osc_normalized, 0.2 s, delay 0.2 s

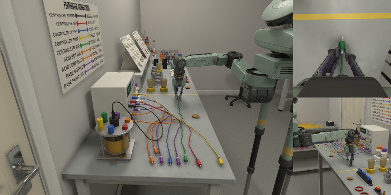R 596 -302 20, 0 -12 -99, -100 2 0, 13. Base. Camera 692 969 528, 9 -92 -37, -100 -8 -4

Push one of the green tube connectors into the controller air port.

[0.001, 0.001, 0.046, 0.000, 0.000, 0.000, 1.00, 0.000, 0.000, 0.000]
